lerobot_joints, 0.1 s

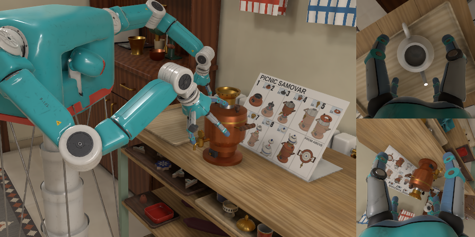R joints 48 17 -32 98 -129 80 95, 508 8 248, 31 60 -74, -82 56 11, 126, tips 0 -73 123, 72 0 123, 0 72 123, -72 0 123. L joints 36 93 -70 84 -100 65 79, 299 697 104, -18 32 -93, 35 91 25, 126, tips 0 71 123, 71 0 123, 0 -70 123, -71 0 123. Torso joints 484. Base. Camera 734 -1048 675, -27 89 -36, 95 30 4
{"right_j1.pos": 48.4, "right_j2.pos": 17.4, "right_j3.pos": -31.9, "right_j4.pos": 98.1, "right_j5.pos": -128.7, "right_j6.pos": 79.5, "right_j7.pos": 94.8, "right_grip.pos": 100, "right_thumb_x.pos": 0.0, "right_thumb_y.pos": -72.6, "right_thumb_z.pos": 123.2, "right_index_x.pos": 72.4, "right_index_y.pos": 0.0, "right_index_z.pos": 123.3, "right_middle_x.pos": 0.0, "right_middle_y.pos": 72.4, "right_middle_z.pos": 123.3, "right_ring_x.pos": -72.4, "right_ring_y.pos": 0.0, "right_ring_z.pos": 123.3, "left_j1.pos": 35.6, "left_j2.pos": 93.2, "left_j3.pos": -70.3, "left_j4.pos": 84.3, "left_j5.pos": -100.2, "left_j6.pos": 65.5, "left_j7.pos": 79.2, "left_grip.pos": 100, "left_thumb_x.pos": 0.0, "left_thumb_y.pos": 70.7, "left_thumb_z.pos": 123.1, "left_index_x.pos": 70.8, "left_index_y.pos": 0.0, "left_index_z.pos": 123.2, "left_middle_x.pos": 0.0, "left_middle_y.pos": -70.5, "left_middle_z.pos": 123.1, "left_ring_x.pos": -70.9, "left_ring_y.pos": 0.0, "left_ring_z.pos": 123.0, "t1.pos": 484.2, "forward.pos": 0.0, "left.pos": 0.0, "turn_left.pos": 0.0}

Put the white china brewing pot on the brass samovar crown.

{"right_j1.pos": 48.5, "right_j2.pos": 17.4, "right_j3.pos": -31.9, "right_j4.pos": 98.1, "right_j5.pos": -128.7, "right_j6.pos": 79.6, "right_j7.pos": 94.9, "right_grip.pos": 100, "right_thumb_x.pos": 0.0, "right_thumb_y.pos": -72.5, "right_thumb_z.pos": 123.2, "right_index_x.pos": 72.3, "right_index_y.pos": 0.0, "right_index_z.pos": 123.3, "right_middle_x.pos": 0.0, "right_middle_y.pos": 72.3, "right_middle_z.pos": 123.3, "right_ring_x.pos": -72.3, "right_ring_y.pos": 0.0, "right_ring_z.pos": 123.3, "left_j1.pos": 35.3, "left_j2.pos": 92.8, "left_j3.pos": -70.4, "left_j4.pos": 84.0, "left_j5.pos": -100.4, "left_j6.pos": 65.1, "left_j7.pos": 79.1, "left_grip.pos": 100, "left_thumb_x.pos": 0.0, "left_thumb_y.pos": 70.6, "left_thumb_z.pos": 122.7, "left_index_x.pos": 70.7, "left_index_y.pos": 0.0, "left_index_z.pos": 123.2, "left_middle_x.pos": 0.0, "left_middle_y.pos": -70.4, "left_middle_z.pos": 123.1, "left_ring_x.pos": -71.2, "left_ring_y.pos": 0.0, "left_ring_z.pos": 123.0, "t1.pos": 484.1, "forward.pos": -0.2, "left.pos": 0.0, "turn_left.pos": 0.0}
